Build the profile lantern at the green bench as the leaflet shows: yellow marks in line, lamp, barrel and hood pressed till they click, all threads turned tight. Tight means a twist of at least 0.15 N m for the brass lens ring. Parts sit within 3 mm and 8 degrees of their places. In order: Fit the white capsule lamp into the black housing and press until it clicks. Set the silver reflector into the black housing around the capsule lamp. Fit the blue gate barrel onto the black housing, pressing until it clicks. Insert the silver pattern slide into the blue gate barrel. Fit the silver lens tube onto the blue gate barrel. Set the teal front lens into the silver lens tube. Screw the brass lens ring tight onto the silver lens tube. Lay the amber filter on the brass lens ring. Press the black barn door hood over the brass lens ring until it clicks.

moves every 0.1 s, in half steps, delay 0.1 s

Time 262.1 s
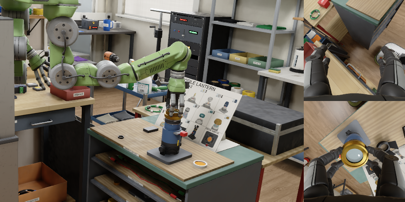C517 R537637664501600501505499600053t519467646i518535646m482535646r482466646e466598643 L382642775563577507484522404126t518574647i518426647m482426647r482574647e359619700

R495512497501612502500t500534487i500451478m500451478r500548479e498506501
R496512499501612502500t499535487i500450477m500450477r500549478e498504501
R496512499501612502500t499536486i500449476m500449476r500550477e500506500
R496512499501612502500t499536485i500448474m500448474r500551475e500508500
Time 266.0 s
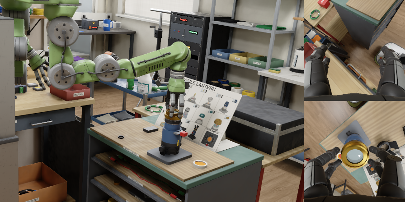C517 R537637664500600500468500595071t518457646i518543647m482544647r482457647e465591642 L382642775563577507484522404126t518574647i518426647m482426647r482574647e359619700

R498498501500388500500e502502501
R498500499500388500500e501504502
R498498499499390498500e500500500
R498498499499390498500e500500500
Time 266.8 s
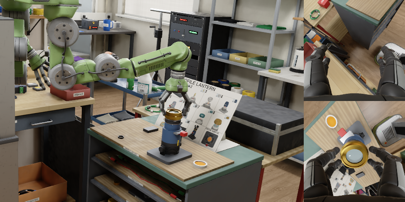C517 R537638665500600500405500468071t518457646i518543647m482544647r482457647e465591642 L382642775563577507484522404126t518574647i518426647m482426647r482574647e359619700

R498498499502388499500
R498498499501388498500
R498498499499388498500
R496498499500390500500
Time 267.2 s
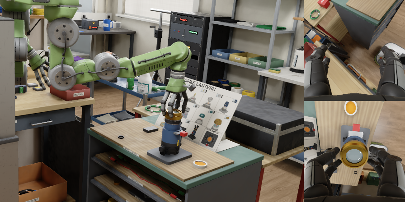C517 R537637665500600500456500410071t518457646i518543647m482544647r482457647e464589642 L382642775563577507484522404126t518574647i518426647m482426647r482574647e359620700

R498498499500390500500
R498498499500390500500
R498500499499394498500
R498500501500412500500
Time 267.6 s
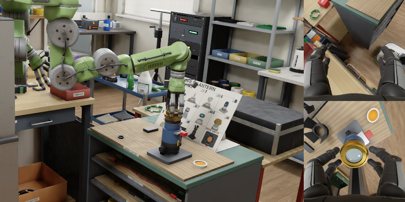C517 R537637665500600500522500402071t518457646i518543647m482544647r482457647e464585642 L382642775563577507484522404126t518574647i518426647m482426647r482574647e359620700

R498498499500436500500
R498496499500466500500
hold
R498500499
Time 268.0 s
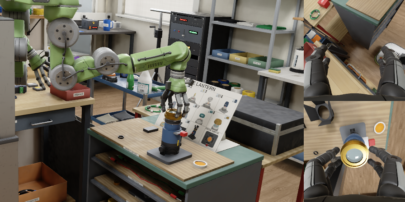C517 R537637665500600500558500418071t518457646i518543647m482544647r482457647e464584642 L382642775563577507484522404126t518574647i518426647m482426647r482574647e359620700

Rt500503500i500497500m500497500r500503500
Rt500509500i500492500m500492500r500508500
Rt500512500i500488500m500488500r500512500
Rt500503500i500497500m500497500r500503500
Rt500504499i500492499m500492499r500507499
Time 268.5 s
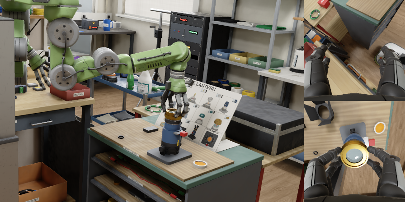C517 R537637665500600500557500418057t518464647i518537647m482537647r482464647e464584642 L382642775563577507484522404126t518574647i518426647m482426647r482574647e359620700

Rt500505499i500492499m500492499r500506499
Rt500510499i500487498m500487498r500511498
R498506499t500510499i500487498m500487498r500512498
R498514499t500511498i500485497m500486497r500513497
R498520499t500512498i500484497m500485497r500514497
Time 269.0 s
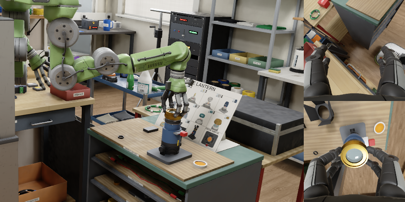C517 R537637665500600500557500418055t518465647i518536646m482535646r482466646e464585642 L382642775563577507484522404126t518574647i518426647m482426647r482574647e359620700

R498526499501502502500t500513497i500483496m500484497r500516497
R498526499501520502500i500481496m500482496r500518496
R499526498501544502500t500514497i500479496m500480496r500519496
R499526498501574504500t500515497i500478495m500479496r500520496
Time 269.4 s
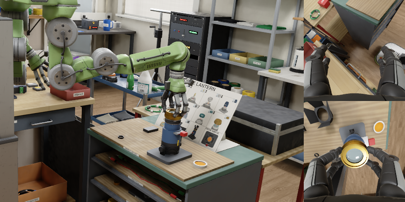C517 R537638665501600500550499413054t519466646i518536646m482535646r482466646e464585642 L381642775563577507484522404126t518574647i518426647m482426647r482574647e359620700

R499526498501594504500t500516497i500476495m500477496r500521496
R499526498503606503500i500475494m500476495r500523495
R499526498502610501500t500518496i500474494m500475494r500524494
R499526498502612501500i500472493m500473494r500526494
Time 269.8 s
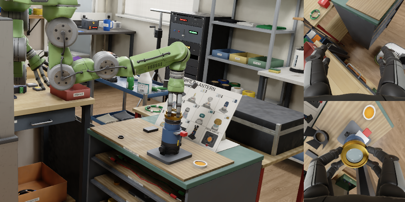C517 R537638665501600500477500403054t519466646i518536646m482535645r482466646e464590643 L381642775563577507484522404126t518574647i518426647m482426647r482574647e359620700

R499526498503612503500t500520495i500471493m500472493r500527493
R501526496503612503500t500521495i500470492m500471493r500528492
R501526496502612501500t500522494i500469491m500470492r500530491
R499524496502610501500i500467491m500468491r500531491
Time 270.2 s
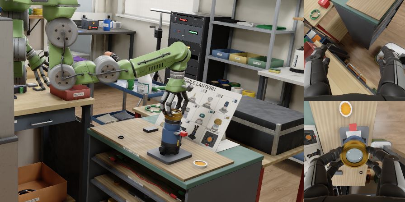C517 R537638665500600500421500439054t519466646i518536646m482535646r482466646e466593643 L381642775563577507484522404126t518574647i518426647m482426647r482574647e359620700

R499524496502606501500t499523494i500466490m500467491r500532490
R499524496501588502500t499524493i500465489m500466490r500534489
R499524496500566500500t499525493i500464489m500465489r500535489
R497524497500538500500t500526492i500463488m500464488r500536488
